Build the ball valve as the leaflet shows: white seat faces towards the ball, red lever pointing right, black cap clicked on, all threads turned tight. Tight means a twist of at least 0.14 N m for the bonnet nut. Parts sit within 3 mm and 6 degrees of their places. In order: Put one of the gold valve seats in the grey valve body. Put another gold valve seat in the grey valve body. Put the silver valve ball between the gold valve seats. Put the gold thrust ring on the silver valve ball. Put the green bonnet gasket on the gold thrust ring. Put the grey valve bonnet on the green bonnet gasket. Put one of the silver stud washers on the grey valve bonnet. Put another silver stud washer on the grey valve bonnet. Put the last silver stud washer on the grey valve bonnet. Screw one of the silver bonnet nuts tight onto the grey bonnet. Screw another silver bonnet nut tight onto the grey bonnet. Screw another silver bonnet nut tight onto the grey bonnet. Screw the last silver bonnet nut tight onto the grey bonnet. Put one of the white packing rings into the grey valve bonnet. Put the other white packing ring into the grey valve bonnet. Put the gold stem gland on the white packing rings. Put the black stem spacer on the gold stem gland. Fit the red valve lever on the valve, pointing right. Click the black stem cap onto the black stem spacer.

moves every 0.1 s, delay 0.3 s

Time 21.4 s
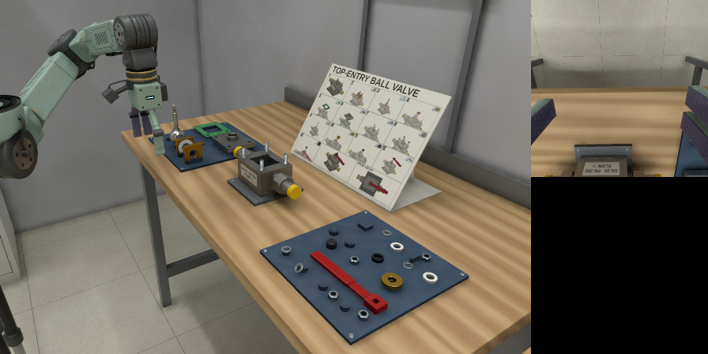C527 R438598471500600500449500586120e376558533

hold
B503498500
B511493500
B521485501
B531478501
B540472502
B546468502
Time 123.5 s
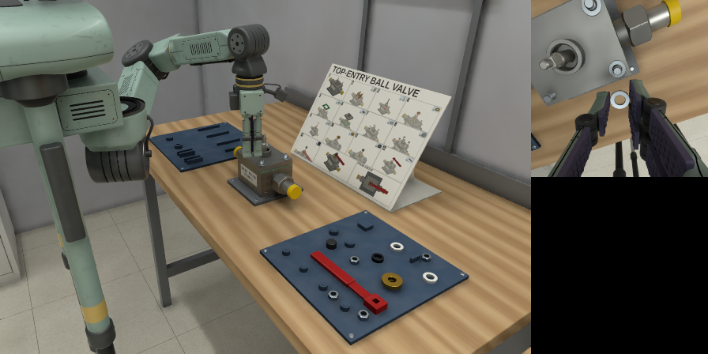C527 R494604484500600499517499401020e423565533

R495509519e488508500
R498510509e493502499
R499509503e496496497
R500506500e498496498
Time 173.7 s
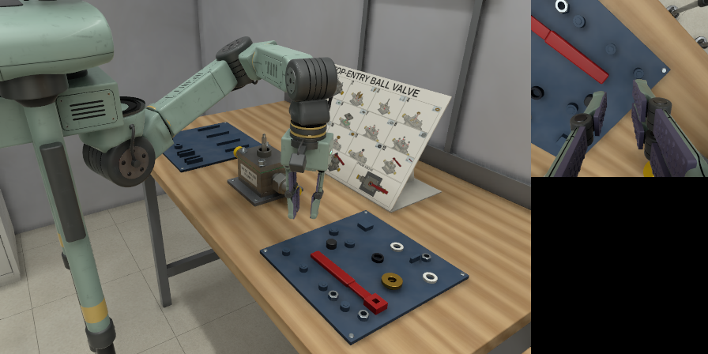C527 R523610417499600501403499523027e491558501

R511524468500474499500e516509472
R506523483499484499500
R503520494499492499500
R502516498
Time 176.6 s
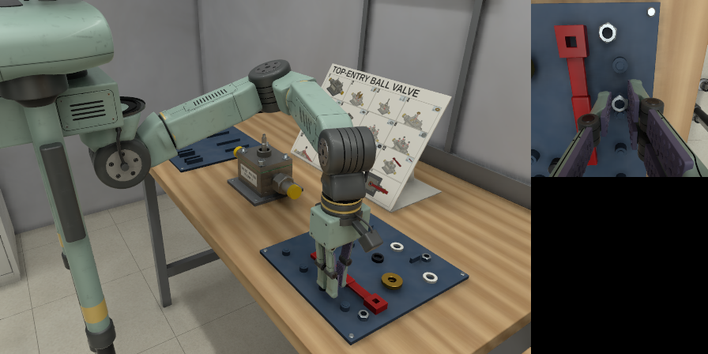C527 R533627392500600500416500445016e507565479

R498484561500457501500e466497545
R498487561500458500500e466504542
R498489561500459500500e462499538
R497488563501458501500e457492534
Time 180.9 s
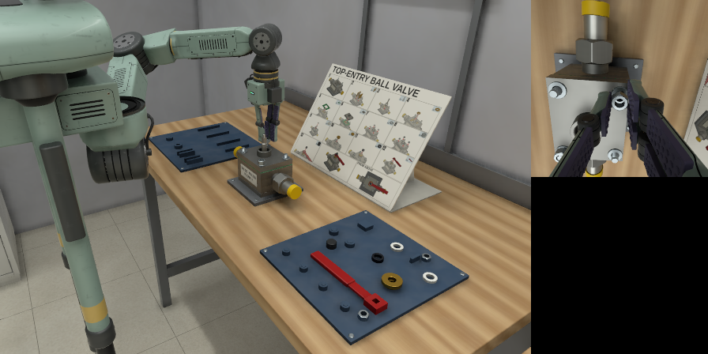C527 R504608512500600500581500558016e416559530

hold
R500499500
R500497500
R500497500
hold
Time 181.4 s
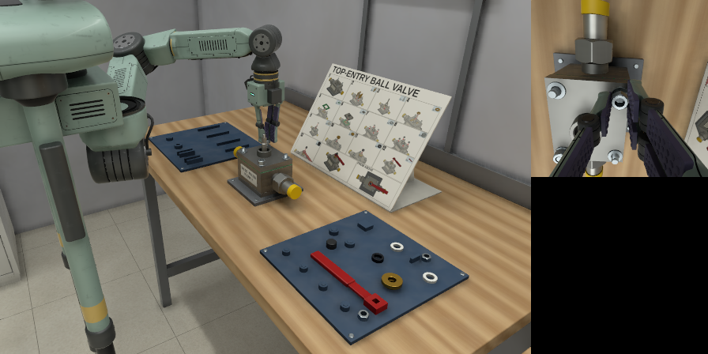C527 R504609512501600500581500558016e416560530

hold
R500501499
R500502499
R500503499
R500503500
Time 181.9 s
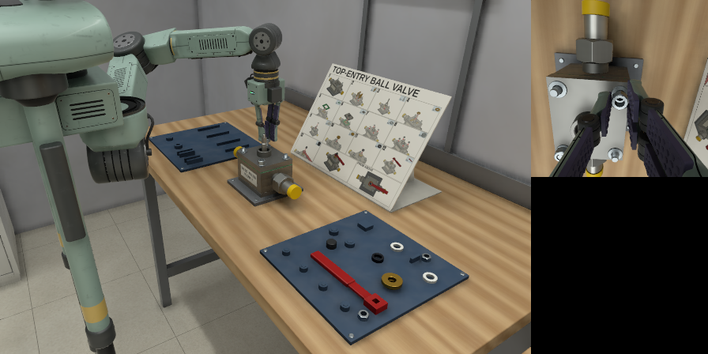C527 R504608512500600500581500558016e416559530

R500502499
hold
hold
R500501500500524501500
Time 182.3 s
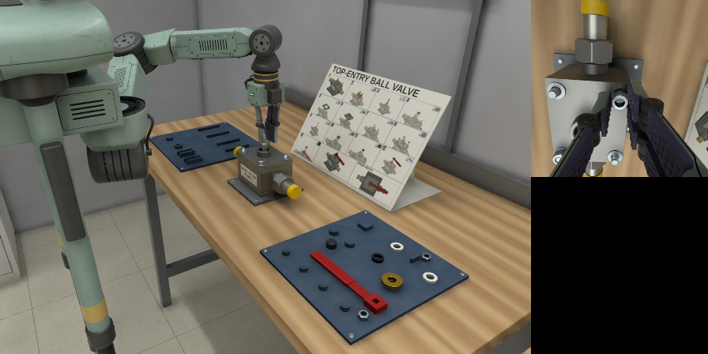C527 R504609512500600500581499558016e416559530

R500501500500549501500e507523509
R500501500499558500500
R500501499499558500500e503512504
R500501499500558500500e502503501
R500501499500558500500e500499500
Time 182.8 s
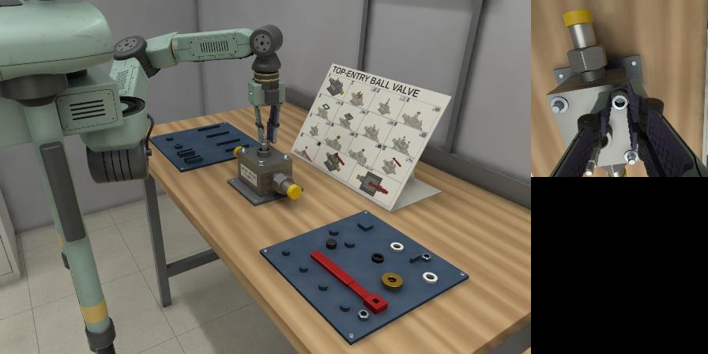C527 R504609512500600501596500526016e417564532

R500501499500559500500e501503501
R500501499500560500500e500500500
R500501499500559501500e500497499
R500501499500558501500e500499500
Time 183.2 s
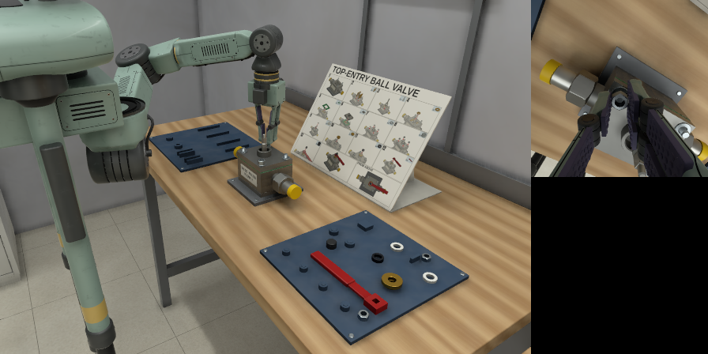C527 R504609512500600500583500444016e418567533

R500501500500557500500e499503501
R500501500499559500500e500503501
R500501500500558501500e500497499
R500501499500558501500e501502501
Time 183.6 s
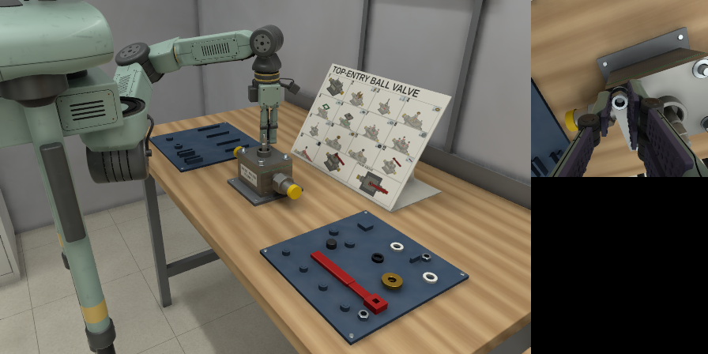C527 R504609512500600501510501401016e418567533

R499501500500558500500e499501500
R499501500500559500500e500503501
R499501500500557500500e500500500
R500501500500558500500e500501500
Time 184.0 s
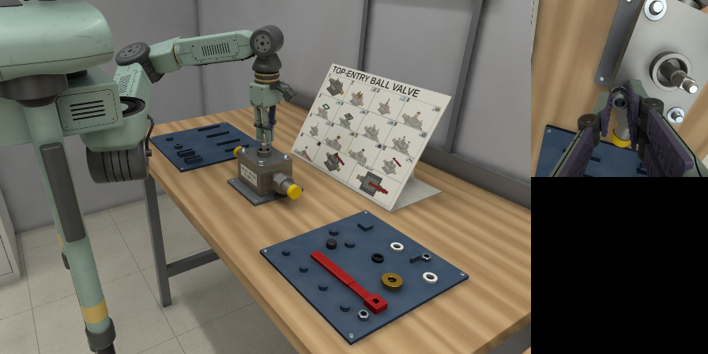C527 R504609512500600500430500428016e419567533

R500501500500559500500e499498499
R500501500500559501500e501503501
R500501500500558501500e500499500
R500501500500558500500e499500500
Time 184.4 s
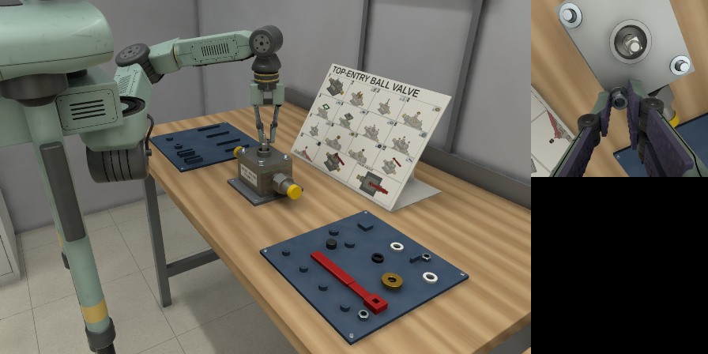C527 R504609512500600500400500507016e418567533

R500501500500558500500e499499500
R500501500500555500500
R500501500500534500500
R500501500500512500500
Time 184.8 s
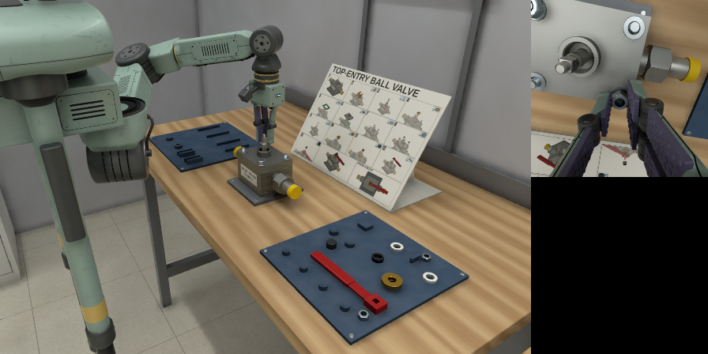C527 R504609512500600500442500581016e418567533

hold
hold
R500501500500500500509
hold
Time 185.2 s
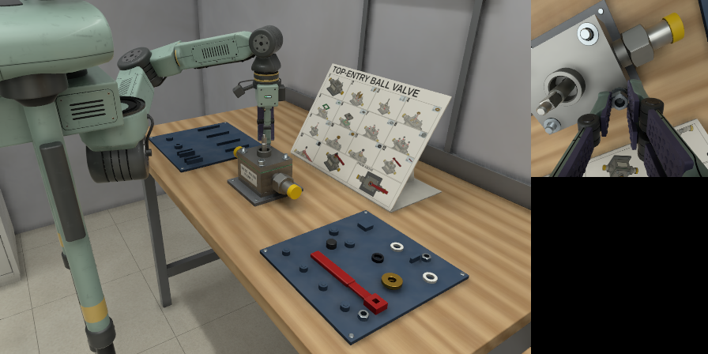C527 R504609512500600500490500600016e419570534

hold
hold
R500499500500496500500
R500499500500477500500e496488496
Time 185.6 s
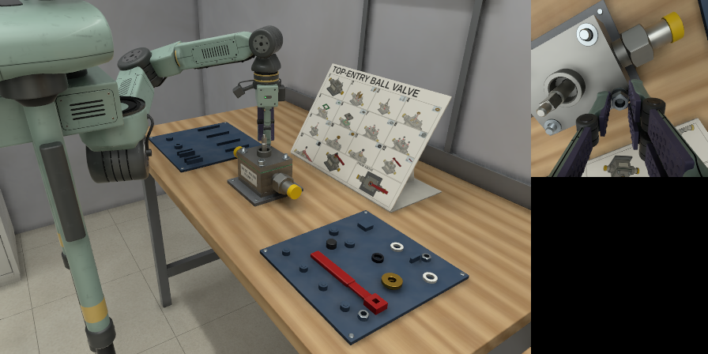C527 R504609512500600500491500600021e419570534

R500500500500456500500
R500500500500446500500
R501500500500446500500e494477491
R501500500500445499500e496486494
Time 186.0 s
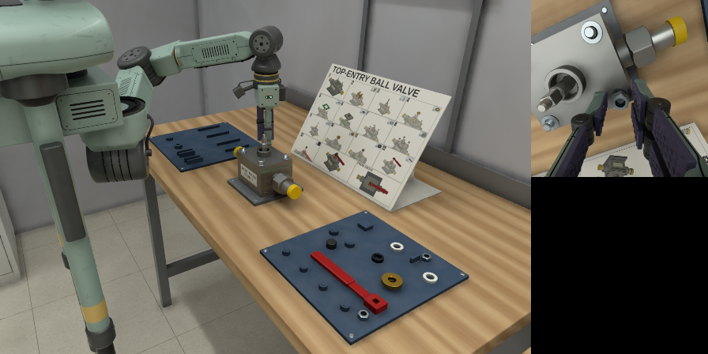C527 R504609512500600500477500597025e418568533

R500500500500446499500e497494497
R500500500500445500500e500502501
R500500500500445500500
R501500500500446499500e500500500
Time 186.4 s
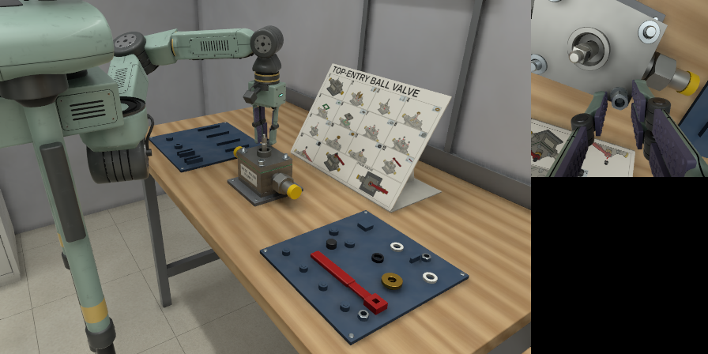C527 R504609512500600500414500550025e416559530

R500499500500446499500e500503501
R500500500499446500500e500504502
R500500501500445500500e499498499
R500500500500446500500e500498499
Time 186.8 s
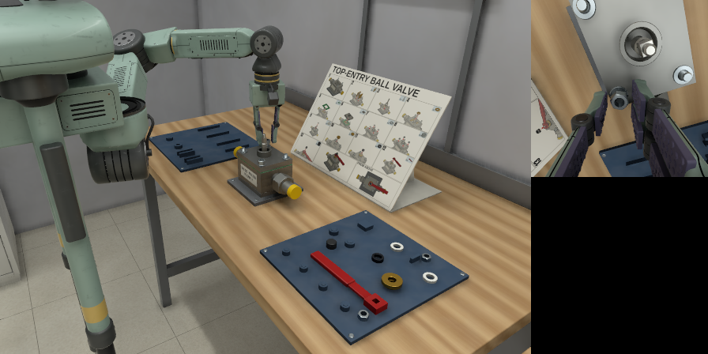C527 R504609512500600501405500470025e416558529

R500500500500446500500e500502501
R500500500500446500500e500500500
R500500500500446500500e499500500
R499500500500444500500e499498499
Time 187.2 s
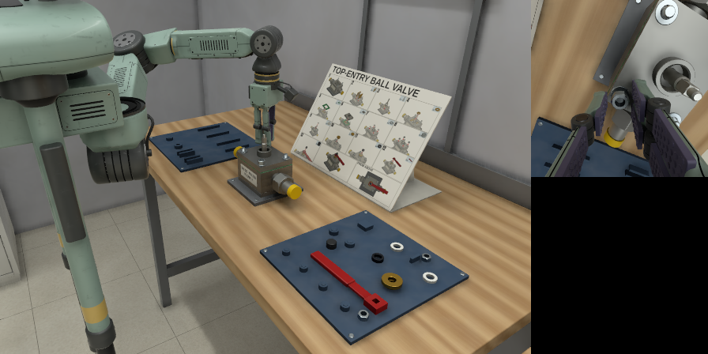C527 R504609512500600500457500410025e416558529

R500500500500445500500e500502501
R500500500500446500500e500502501
R500500500500445500500e500502501
R499500500500446500500e499498499
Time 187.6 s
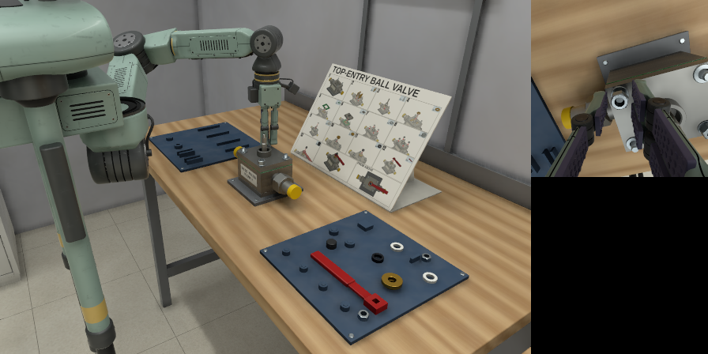C527 R504609512500600500537500407025e416558529

R500500500500445500500e499499500
R500500500500446500500e500502501
R500500500500447500500e500501500
R500500499500451500500e500499499
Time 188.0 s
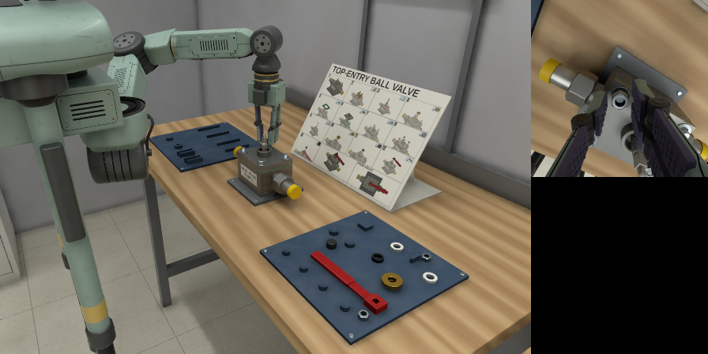C527 R504609512500600500593500464025e416559530

R500500500500459500489e501502501
R500500500500476500500
hold
hold
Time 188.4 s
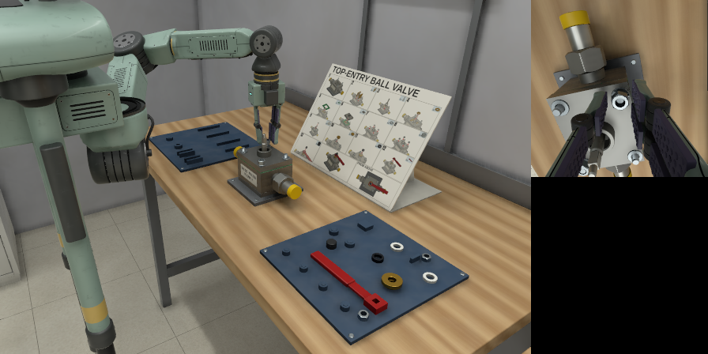C527 R504609512500600500592500540025e416559530

R500500500500504500500
R500500500500524500500e502514506
R500500500500546500500
R500500500500556500500
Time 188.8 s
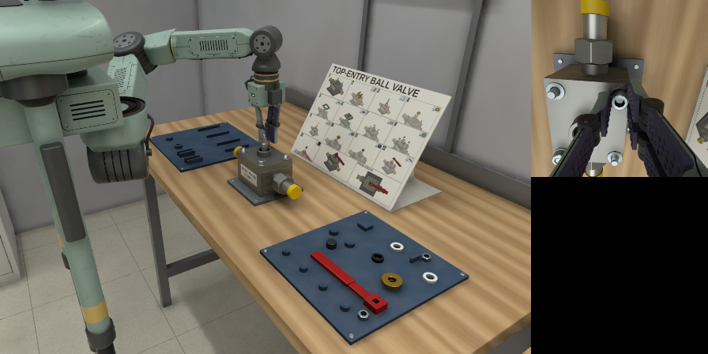C527 R504609512500600500581500558016e416559530

R500500500500559500500e503510504
R500500500500558500500e501503501
R500500500500557500500e499498499
R500500500500557500500e501501500
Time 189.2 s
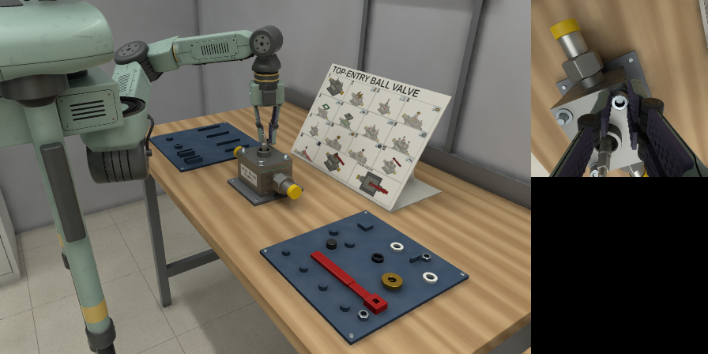C527 R504609512500600500600500505016e418566533

R500500499500558500500e500500500
R500500499500557500500e502503501
R500500500500558500500e500500500
R500500500500558500500e499497499
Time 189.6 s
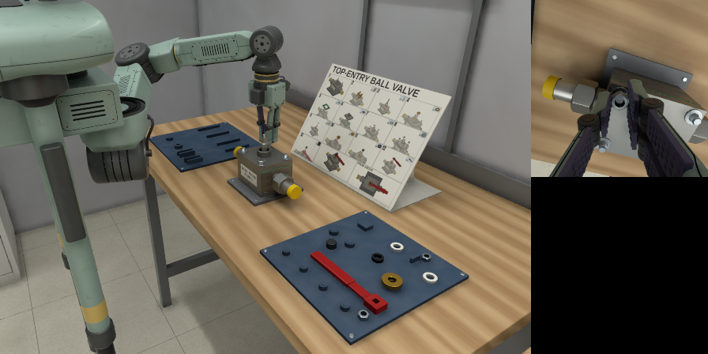C527 R504609512500600500567500426016e418567533

R499500500500557500500e500498499
R499500500500557500500e501501500
R500500500500559500500e501503501
R500500500500559500500e500497499
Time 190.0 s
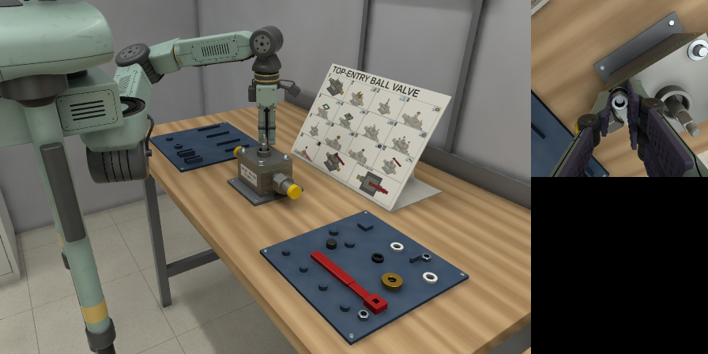C527 R504609512500600500487500401016e418567533

R500500500500558500500e501500500
R499500500501557500500e500500500
R499500500501558500500e501503501
R499500500500557501500e501500500
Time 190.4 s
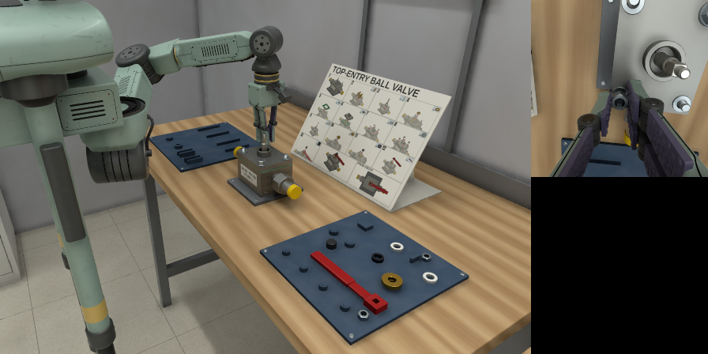C527 R504609512500600500416500446016e418567533

R500500500500558501500e501500500
R500500500500559500500e499497499
R500500500500558500500e500502501
R500500500500557500500e500500500
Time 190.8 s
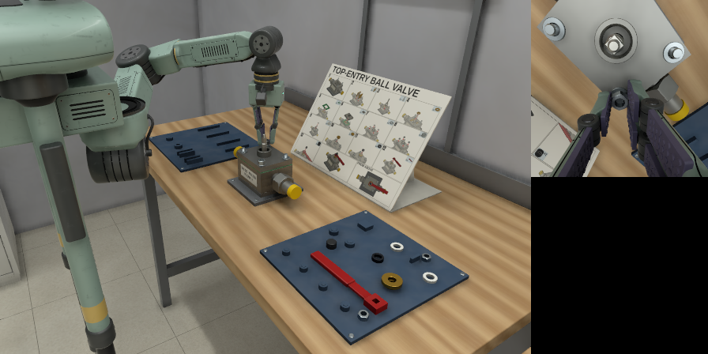C527 R504609512500600500404500529016e418568533

R500500500500554500500e501503501
R500500500501534500500
hold
R500500500500502500500
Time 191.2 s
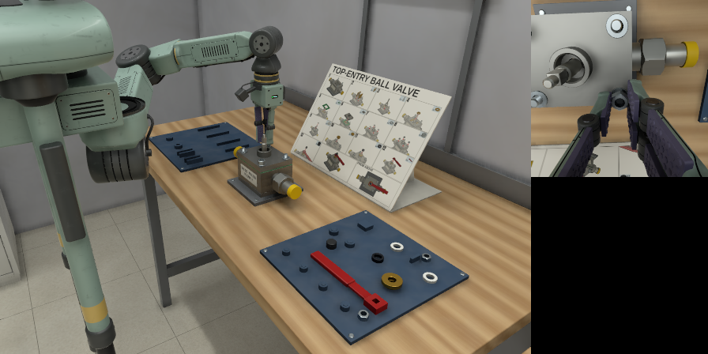C527 R504610512500600500461500592016e418568533

hold
hold
R500500500500499500509
hold
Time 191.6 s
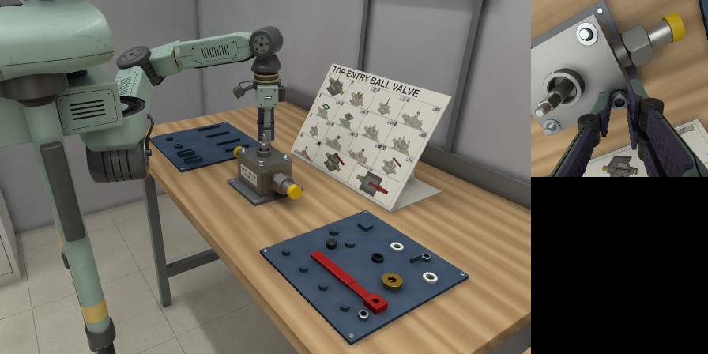C527 R504610512500600500491500600016e419569534

R500500500500500500500
hold
R500500500500496500500
R500500500500477500500
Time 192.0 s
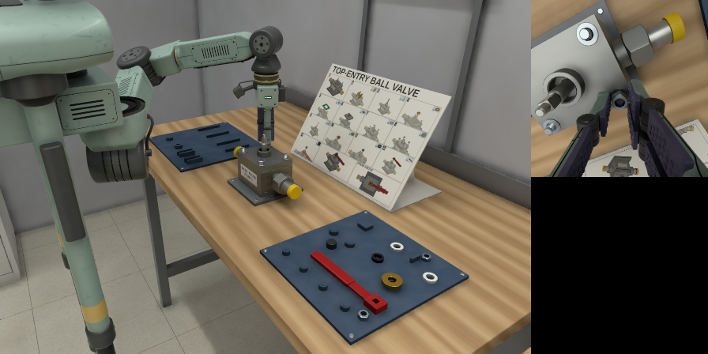C527 R504610512500600500490500600020e419569534

R500500500500457500500
R500500500500447500500e493477491
R500500500500445500500
R500500500500446500500e497490496
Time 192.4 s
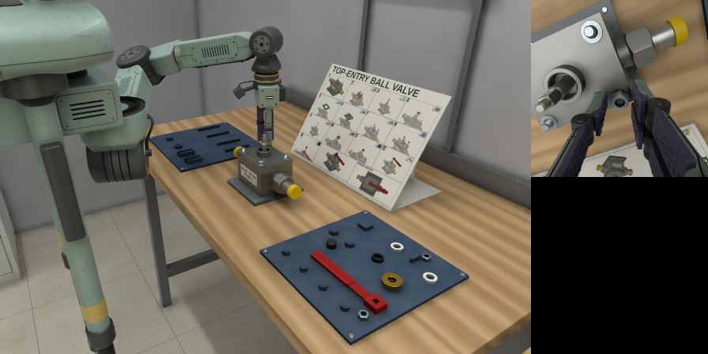C527 R504610512500600500476500597025e418567533

R500500500500446499500e498495498
R501500500500445499500e499500500
R500499500500445500500e500500500
R500500500499445500500e501503501
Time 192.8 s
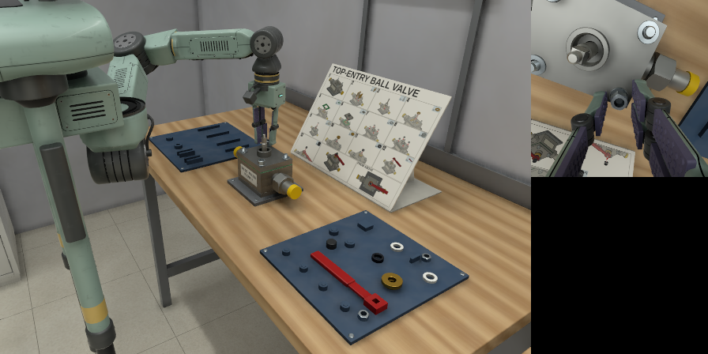C527 R504610512499600500414499550025e416559530

R500500500500445500500e499498499
R500500500500445500500e500499500
R500500500500446500500e500502501
R500500500500446499500e499501500
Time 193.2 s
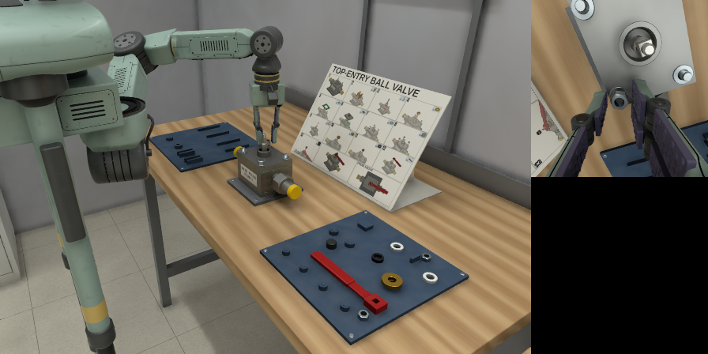C527 R504610512500600500404500471025e416559530

R500500500500445500500e499500500
R500500500500446500500e500498499
R500500500500445500500e501503501
R500500500500446500500e499498499
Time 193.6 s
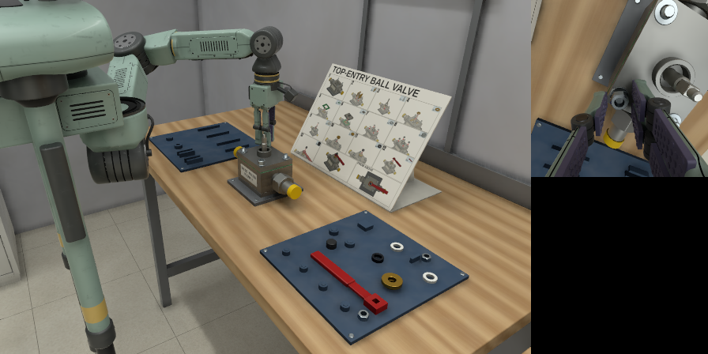C527 R504610512500600500457500410025e416559530

R500500500500445500500e500500500
R499500500500446500500e500500500
R500500500500446500500e500502501
R500500500500445500500e499497499
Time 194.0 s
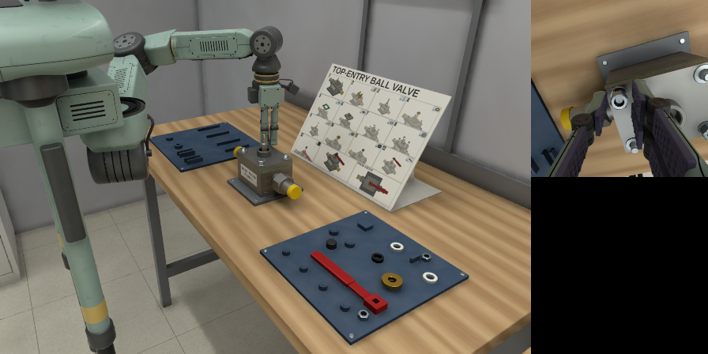C527 R504610512500600500537500407025e416559530

R500500500500446500500e499499500
R500500500500445500500e500502501
R500500500500446500500e500501500
R500500500500451500500e500498499
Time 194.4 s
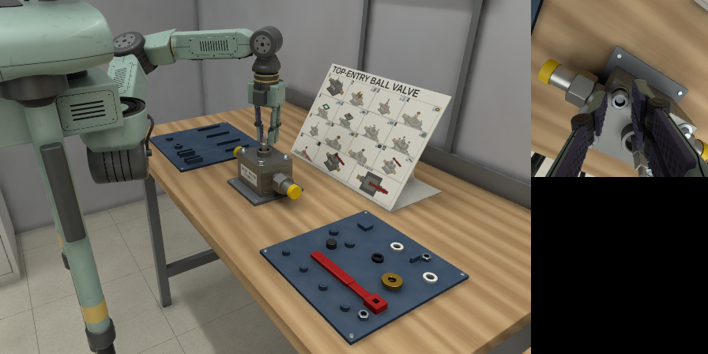C527 R504610512500600500593500463025e416559530

R500500500500459500489e500502501
R500500500500477500500
R500500500500492500500
hold
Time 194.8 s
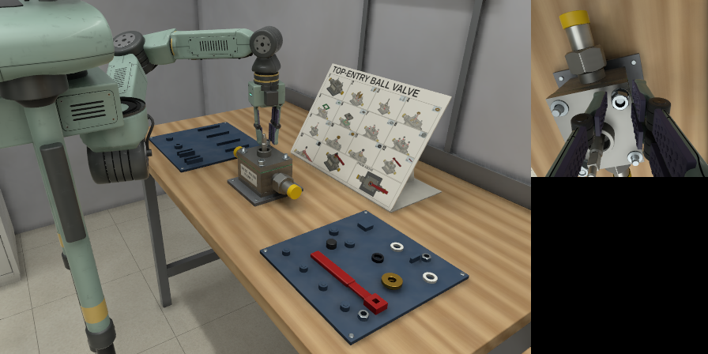C527 R504610512500600500592500540025e416559529

R500500499500504500500
R500500500500524500500e503514506
R500500500500546500500
R500500500500557500500
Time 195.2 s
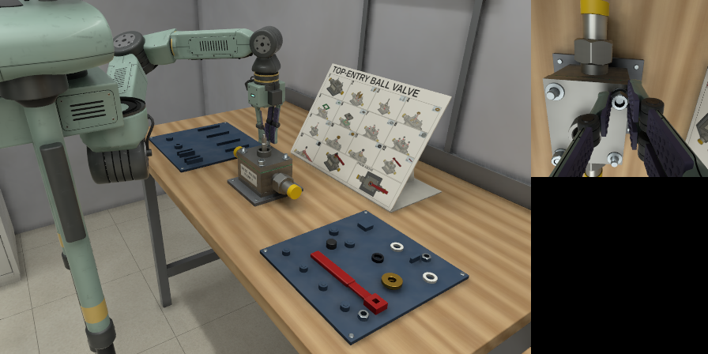C527 R504610512500600500581500558016e416559530

R500500500500558500500e503510504
R500500500500558500500
R500500500500557500500e500501500
R500500500500558500500e499498499
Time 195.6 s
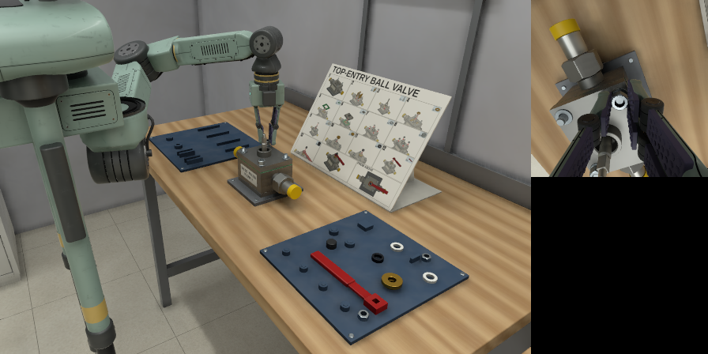C527 R504610512500600500600500505016e418566533

R499500500500558500500e499495498
R499500500500558501500e501502501
R499500499500558501500e501500500
R499500499500558500500e501503501
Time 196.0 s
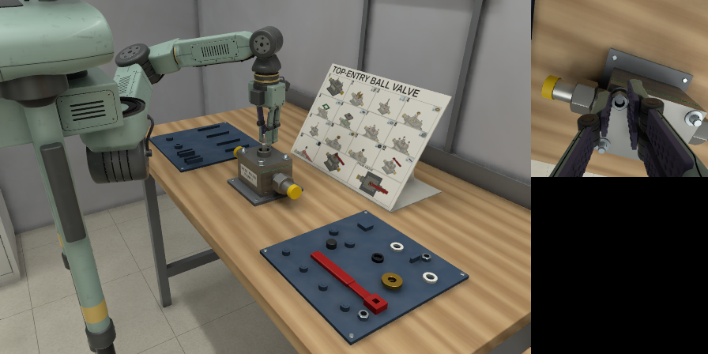C527 R504610512500600500568500427016e418567533

R499500500500558500500e499500500
R499500500500558501500e499497499
R499500500500559501500e500498499
R499500500500557500500e500500500
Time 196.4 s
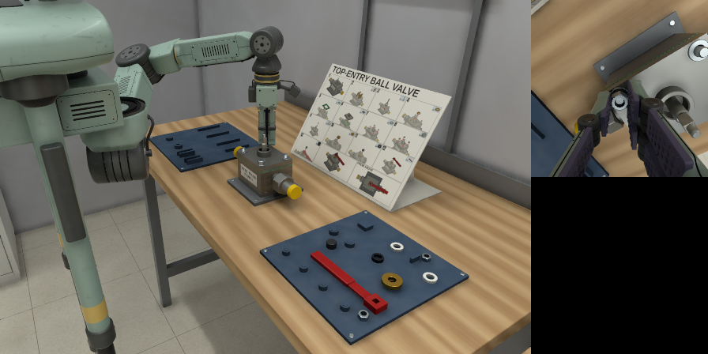C527 R504610512500600500487500401016e418568533

R499500500500558500500e500500500
R499500500500558501500e502500500
R499500500500559501500e501502501
R499500500500558500500e499497499
